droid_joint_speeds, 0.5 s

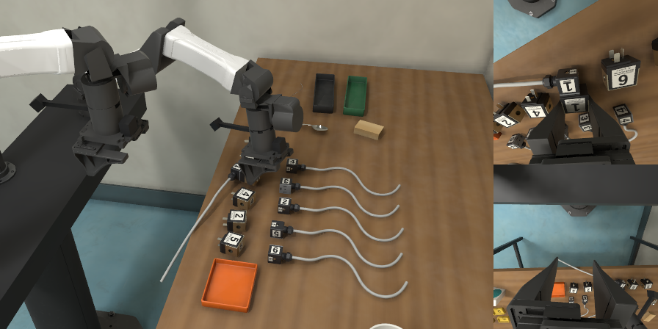R joints 39 12 86 80 88 45, 270 -80 1001, 0 5 -100, 9 99 5, 63. L joints 18 63 43 64 88 -1, 540 139 825, 16 -8 -98, 33 94 -2, 40. Camera 709 -816 1610, -15 78 -61, 98 18 -1

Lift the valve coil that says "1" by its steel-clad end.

[-0.16, -0.29, 0.36, -0.69, -0.16, -0.01, 0.31, -0.09, 0.25, -1.02, 0.78, -0.38, 0.36, 0.60]
